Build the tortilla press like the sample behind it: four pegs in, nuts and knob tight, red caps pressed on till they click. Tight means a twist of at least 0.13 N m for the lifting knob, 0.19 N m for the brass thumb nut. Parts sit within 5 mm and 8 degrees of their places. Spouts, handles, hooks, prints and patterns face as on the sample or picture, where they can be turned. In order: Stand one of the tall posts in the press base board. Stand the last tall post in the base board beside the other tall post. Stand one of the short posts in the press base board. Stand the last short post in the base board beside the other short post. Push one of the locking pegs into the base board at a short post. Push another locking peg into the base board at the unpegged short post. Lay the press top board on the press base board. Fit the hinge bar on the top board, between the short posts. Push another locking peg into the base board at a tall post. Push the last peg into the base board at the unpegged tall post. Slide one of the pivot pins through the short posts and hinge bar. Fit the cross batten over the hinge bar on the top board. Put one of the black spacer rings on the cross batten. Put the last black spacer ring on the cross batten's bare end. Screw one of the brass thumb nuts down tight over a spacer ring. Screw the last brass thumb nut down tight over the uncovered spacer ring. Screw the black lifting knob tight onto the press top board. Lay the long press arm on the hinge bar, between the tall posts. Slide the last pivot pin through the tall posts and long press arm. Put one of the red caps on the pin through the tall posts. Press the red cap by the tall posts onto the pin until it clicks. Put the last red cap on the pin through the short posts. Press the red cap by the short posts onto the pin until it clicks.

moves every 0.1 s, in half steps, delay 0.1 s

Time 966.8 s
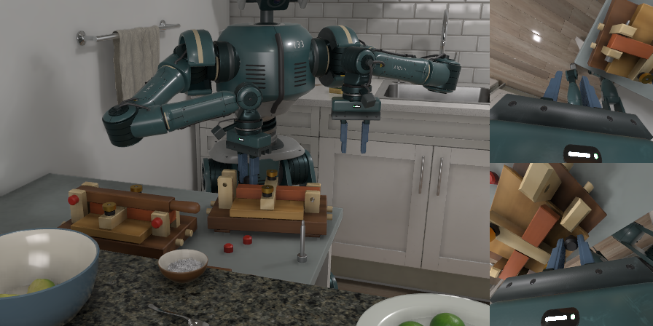C518 R503618569500600500424500564024e430579563 L567597566500600499401500510035e629558605

R500500500500390500500e495478494
R500500500500384500500
R500500500500384500500
R500502500502384499500
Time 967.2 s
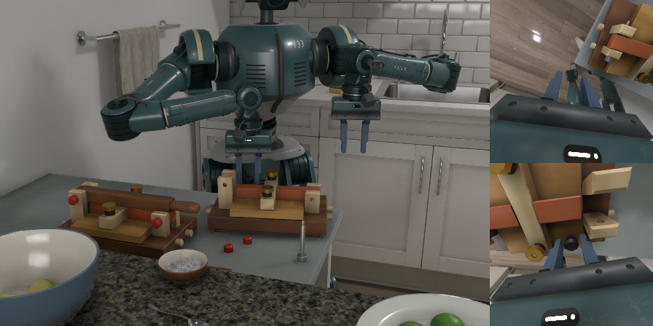C518 R503618569500600500400500491033e429576562 L567597566500600499401500510035e629558605

R500500500502384499500
R500500500500384500500
R500500500499384498500
R502500499499382498500
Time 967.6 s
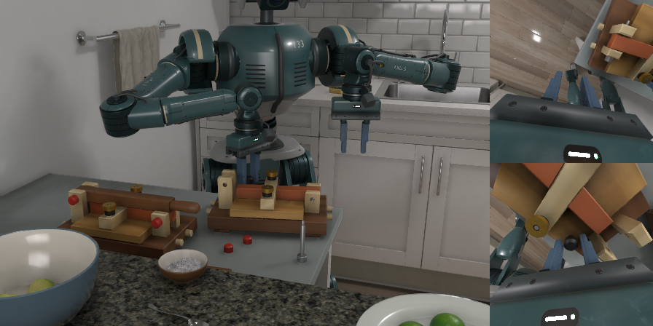C518 R503619569500600500440500420033e429573562 L567597566500600499401500510035e629558605

R500500500500382500500
R500500500500384500500
R500500500500384500500e499482496
R500500500500384500500
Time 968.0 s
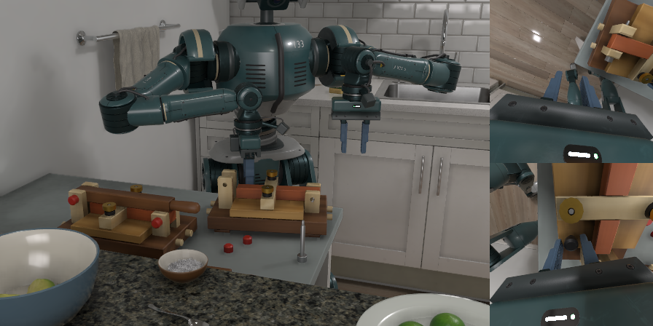C518 R503618569500600500520500402033e429571561 L567597566500600499401500510035e629558605

R500500500500384500500
R500500500502384499500
R500500500502384499500
R500500500500384500500
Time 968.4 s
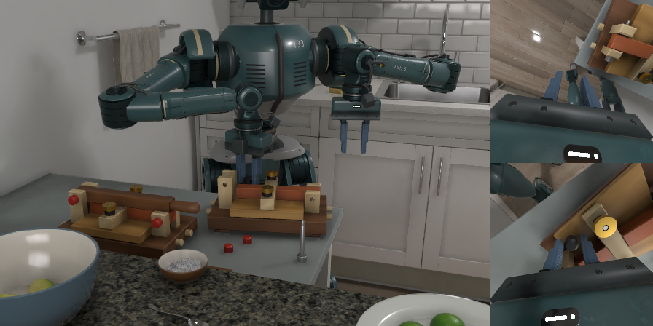C518 R503618569500600500587500450033e428568560 L567597566500600499401500510035e629558605

R500500500499384498500
R500500500499384498500
R500500500500384500500
R500500500500384500500e502484496
